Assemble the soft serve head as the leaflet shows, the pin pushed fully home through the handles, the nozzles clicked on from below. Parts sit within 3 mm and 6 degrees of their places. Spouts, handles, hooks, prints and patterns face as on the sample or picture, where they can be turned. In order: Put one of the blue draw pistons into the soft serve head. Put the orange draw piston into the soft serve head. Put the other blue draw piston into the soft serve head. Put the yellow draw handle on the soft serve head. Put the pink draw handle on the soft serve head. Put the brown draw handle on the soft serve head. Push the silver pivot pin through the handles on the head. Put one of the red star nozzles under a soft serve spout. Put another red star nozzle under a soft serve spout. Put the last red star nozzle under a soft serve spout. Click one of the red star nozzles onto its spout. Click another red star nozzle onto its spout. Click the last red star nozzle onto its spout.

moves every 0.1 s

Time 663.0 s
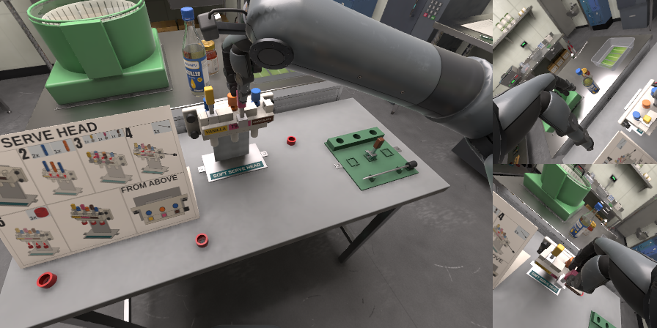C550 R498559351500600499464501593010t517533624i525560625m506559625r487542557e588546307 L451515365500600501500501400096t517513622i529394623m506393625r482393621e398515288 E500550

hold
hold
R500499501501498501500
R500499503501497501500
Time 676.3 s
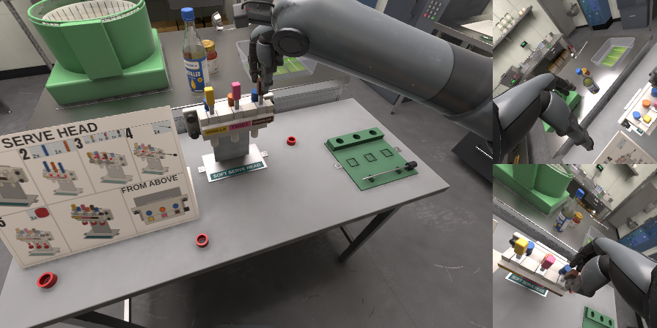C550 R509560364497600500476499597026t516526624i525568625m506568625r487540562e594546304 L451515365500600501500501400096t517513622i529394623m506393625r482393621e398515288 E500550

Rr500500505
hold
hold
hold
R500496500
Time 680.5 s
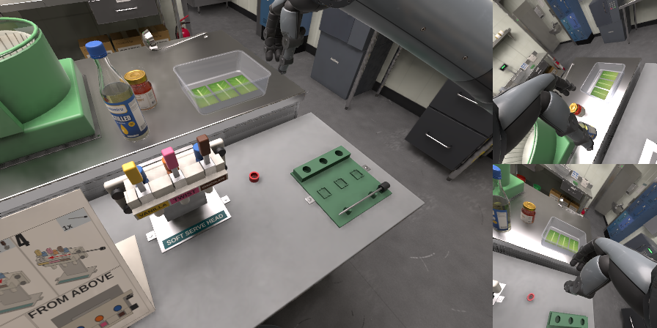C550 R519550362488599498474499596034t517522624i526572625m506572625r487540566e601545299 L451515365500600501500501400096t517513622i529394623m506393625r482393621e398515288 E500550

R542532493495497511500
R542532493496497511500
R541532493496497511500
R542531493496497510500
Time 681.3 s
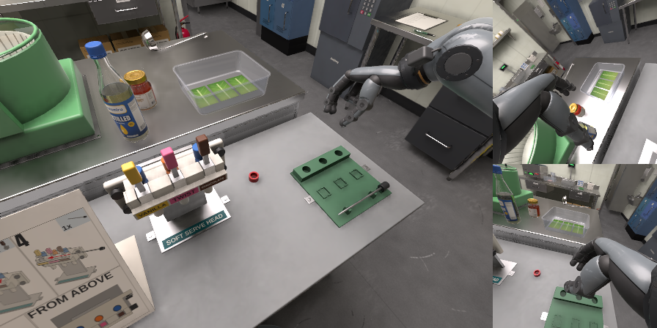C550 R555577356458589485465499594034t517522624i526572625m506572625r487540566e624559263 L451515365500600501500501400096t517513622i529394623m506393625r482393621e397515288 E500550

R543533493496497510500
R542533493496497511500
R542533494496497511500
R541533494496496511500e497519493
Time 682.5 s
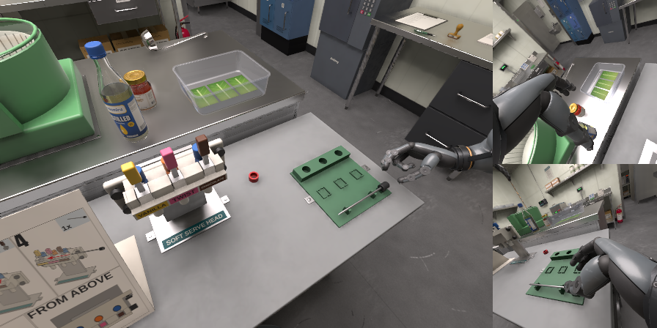C550 R602620347421548461452492587034t517522624i526572625m506572625r487540566e614582269 L451515365500600501500501400096t517513622i529394623m506393625r482393621e397515288 E500550

R503510500497498506500
R501504500
R501501499
hold
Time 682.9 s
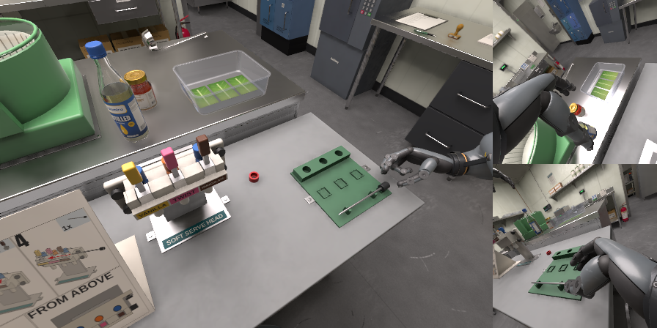C550 R603622347419542458451491586034t517522624i526572625m506572625r487540566e611582275 L451515365500600501500501400096t517513622i529394623m506393625r482393621e398515288 E500550

hold
R500502500
R499505499
R498510498
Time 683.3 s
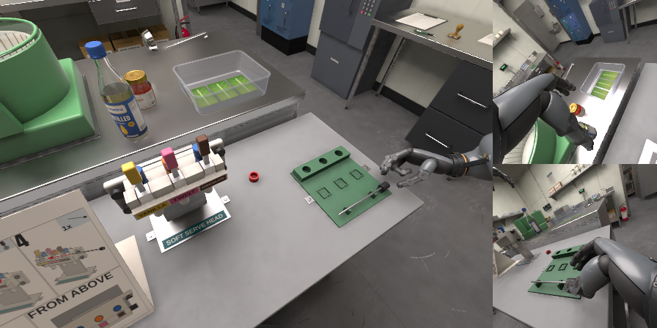C550 R603623347420542458451491586034t517522624i526572625m506572625r487540566e610583275 L451515365500600501500501400096t517513622i529394623m506393625r482393621e398515288 E500550

R497514497
R495514496
R494512496t500504500i500496500m500497500
R495508497t500506500i499494500m500495500
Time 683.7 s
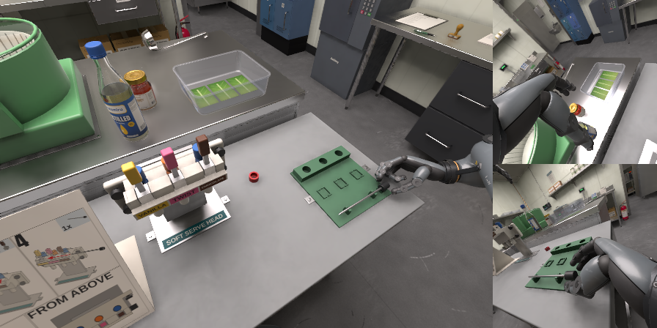C550 R601629345420542458451492587033t517522624i526571625m506572625r487540566e609585274 L451515365500600501500501400096t517513622i529394623m506393625r482393621e398515288 E500550

R496504498t500506500i499494500m500495500
Rt500505500i499494500m500495500
Rt500504500i499494500m500495500
Rt500504500i499494500m500494500
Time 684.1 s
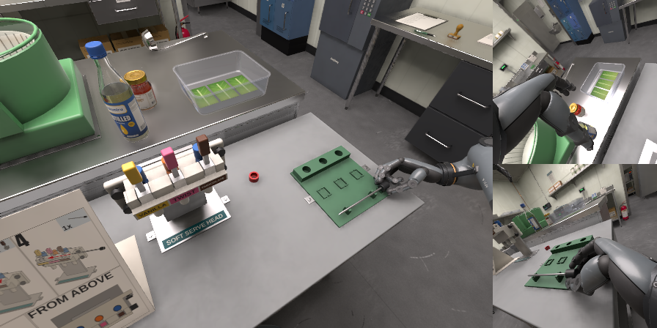C550 R600630345420542458451491587020t517529624i525564625m506566625r487540566e609586273 L451515365500600501500501400096t517513622i529394623m506393625r482393621e398515288 E500550

Rt500504500i499493500m500494500
Rt500500499i500499499m500494499
Rm500494499
Rt500507498i499494498m500497498
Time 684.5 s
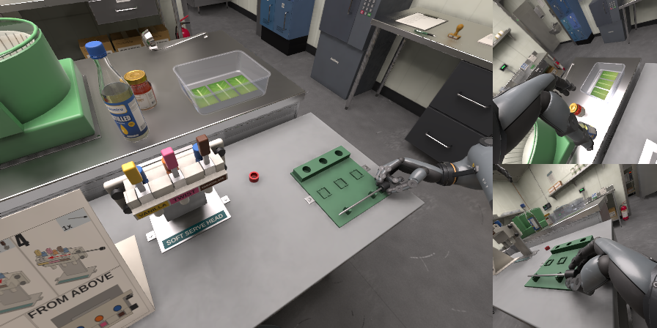C550 R600630345419542458451491587017t517528624i525562625m506562625r487540566e609586273 L451515365500600501500501400096t517513622i529394623m506393625r482393621e398515288 E500550

Rt501514497i499490498m500495498r500500498
Rt502520495i499487497m500492496r500500497
Rt502520494i499487496m500491496
Rt502518494i499486495r500500497
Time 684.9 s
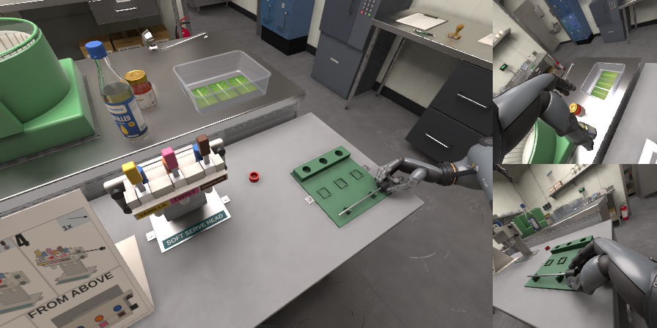C550 R600630345419542458451491587013t517532623i525562626m506561625r487540564e609586273 L451515365500600501500501400096t517513622i529394623m506393625r482393621e398515288 E500550

Rr500500497
R501498499 L503503496500501500500
R501494499i499486495r500500497 L506508491499502501500
R500486499 L511516483499504501500
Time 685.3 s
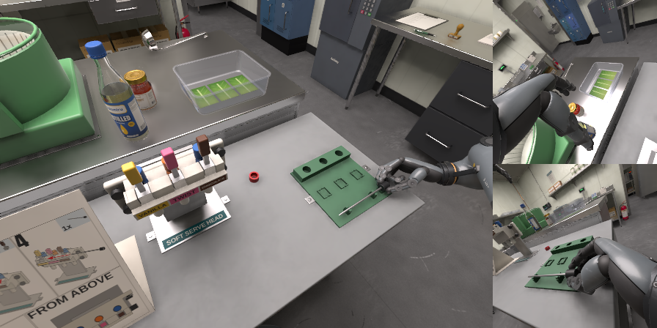C550 R600629345419542458451491587013t516532623i525561625m506560624r487540561e610586272 L452517363499600500498500400096t517513622i529394623m506393625r482393621e397516287 E500550

R500478499 L515522476499505502500
R497469499t503513496i499489496m500496498r500501498e513492485 L518527471498506502500
R493461501500500501500i499489497m500497499r500501498 L520530469498507502500
R484458501499500502500t503514496m500496499 L519530470498507502500
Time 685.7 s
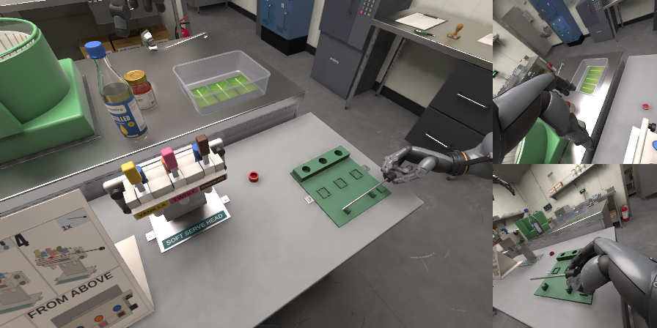C550 R598616345420542458451491586013t516531623i525561625m506559624r487541558e615583266 L460529352496600499489498401096t517513622i529394623m506393625r482393621e392519284 E500550

R475457501499501502500t503514496m500497499r500501499 L517527472498507502500
R468460501499501502500t503515496i499488496m500496498 L512520479498505501500
R463464502499500502500t503517495i499487496m500495498r500501499 L508512487498503501500
R459468503499500502500t504519494i499486495m500494497r500501499e505494492 L504506495499502500500
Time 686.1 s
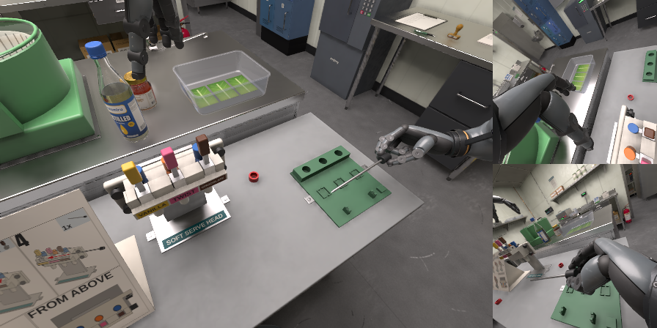C550 R585599346418540458451491587013t516531623i525561626m506560624r487542557e618581260 L466537342494600497482496402096t517513622i529394623m506393625r482393621e390521283 E500550

R457471503
R456473502499501502500
R454475502499501502500
R453477502
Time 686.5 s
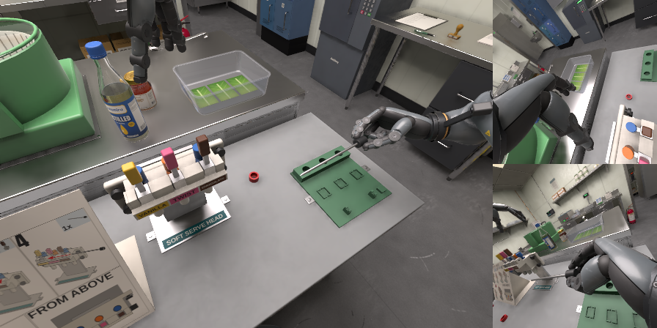C550 R566587347417538458452492587012t517531623i525561626m506559624r486543556e619580258 L466538342494600497481495402096t517513622i529394623m506393625r482393621e390521283 E500550

R452479502499500502500e499498506
R452482502e499497508
R452484501499501502500
R457489499
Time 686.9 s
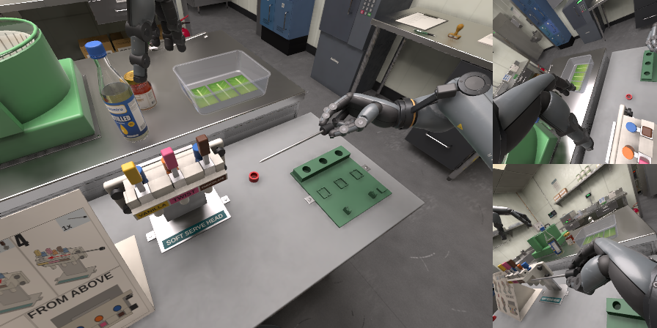C550 R544578348417535457452492587012t517531623i525561626m506559624r486543556e619579262 L466538342494600496481495402096t517513622i529394623m506393625r482393621e390521283 E500550

R463493497499501502500
R476497497
R489499497t503516495i499487495m500496499
R497500498t503515496i499488496m500497499
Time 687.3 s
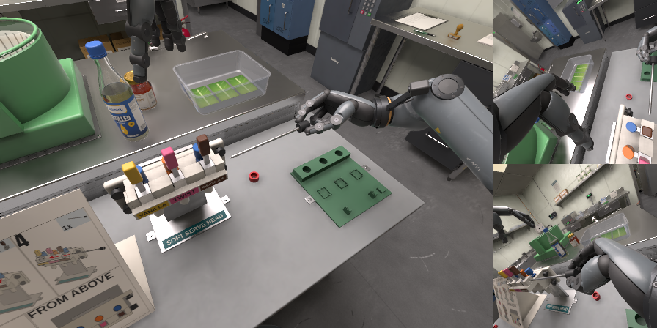C550 R533576347416533458453492588012t517531623i525561626m506559624r486543556e617580264 L466538342494600497481495402096t517513622i529394623m506393625r482393621e390521283 E500550

Rt503513496i499489496m500498499 L500500499
hold
hold
R498501499
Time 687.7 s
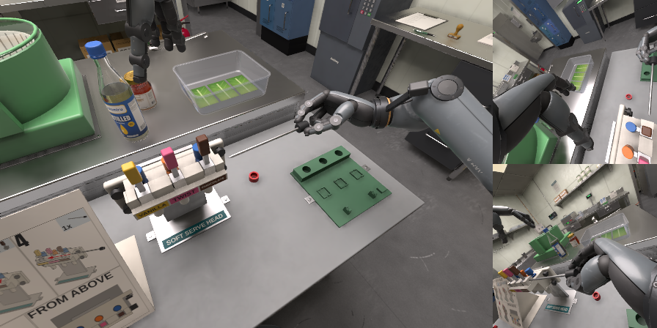C550 R533576347416533458453492588013t517531623i525561626m506560624r486543556e617580264 L466538342494600497481495402096t517513622i529394623m506393625r482393621e390521283 E500550

R497502499
R496502498
R496501498
R497501499
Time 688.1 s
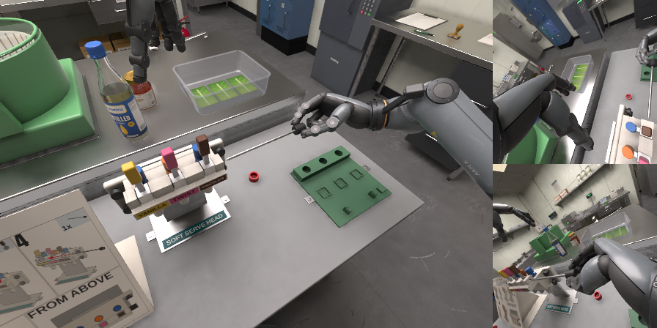C550 R531577346416533458453492588013t517531623i525561626m506560624r486543556e617580264 L466538342494600497481495402096t517513622i529394623m506393625r482393621e390521283 E500550

hold
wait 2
R500499500
R499498499501501499500
R498499498
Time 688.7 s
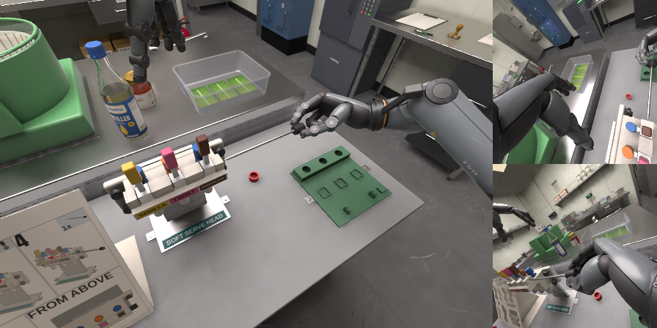C550 R531577346416534459453491588013t517531623i525561626m506560624r486543556e617580264 L466538342494600496481495402096t517513622i529394623m506393625r482393621e390521283 E500550

R497500497
R496500497
R495499497
R495499497
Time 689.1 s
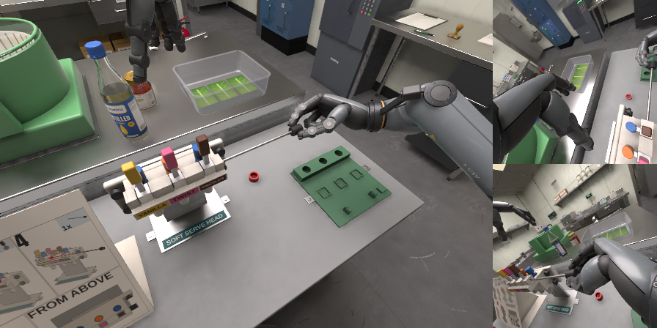C550 R529577345416534459454491588013t517531623i525561625m506560624r486543556e618580263 L466538342494600497481495402096t517513622i529394623m506393625r482393621e390521283 E500550

R496500497
R496500497t504515496i499487496
Rt504517495i499486495m500496499
Rt504519494i499485495
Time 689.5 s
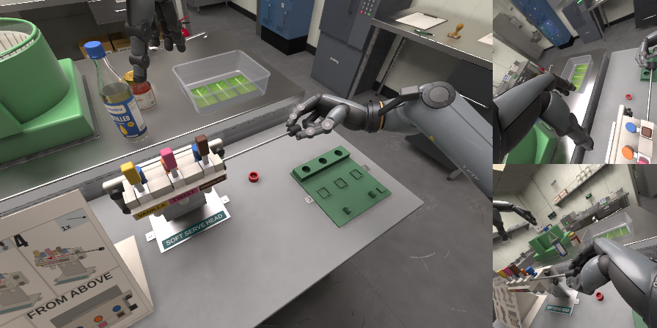C550 R528577345415534459454491588012t517531623i525561626m506559624r486543556e618580263 L466538342494600496481495402096t517513622i529394623m506393625r482393621e390521282 E500550

hold
hold
R496500497t505528489i498480492m500491496r500500501
R495500497t507538481i498475488m500486493
R493499495t507539481i498474488m500486493
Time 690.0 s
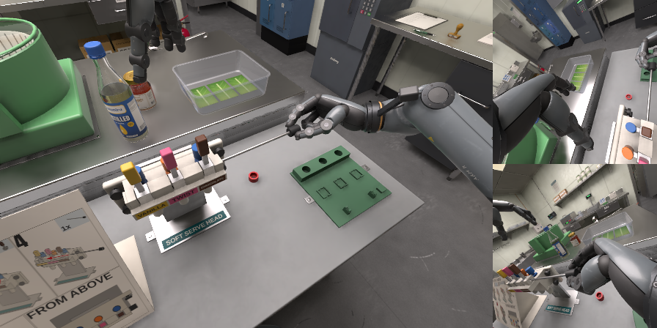C550 R528577344415534459454491588011t516532623i525561625m506559624r486543557e617580263 L466538342494600496481495402096t517513622i529394623m506393625r482393621e390521282 E500550

R490499493500500500500m500486493
R488500492r500500499
R486500491t508538481i498474488e502496500
R486500491
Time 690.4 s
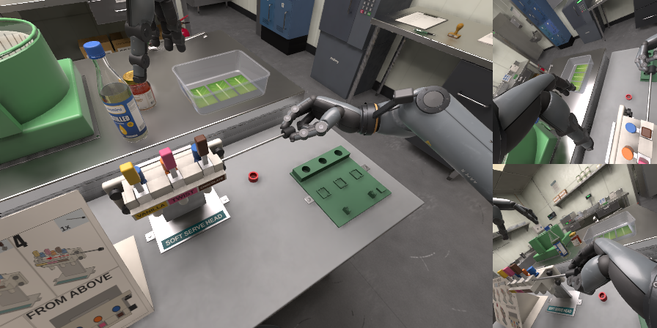C550 R524577343415534460454491589011t516533623i525561625m506559624r486543556e618579262 L466538342494600496481495402096t517513622i529394623m506393625r482393621e389521282 E500550

R488499492
R491499494
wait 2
R495500496
R494500496
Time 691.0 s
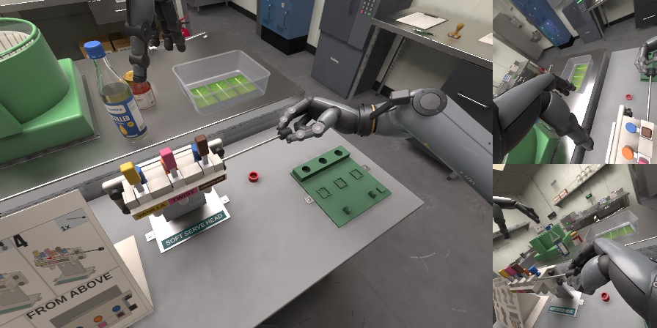C550 R523577342415534460454491589011t516533623i525561625m506559624r486543556e618578262 L466538342494600496481495402096t517513622i529394623m506393625r482393621e389521282 E500550

R491500494499500502500
R488500492498500504500
R483501489496499507500
R478502486494499510500
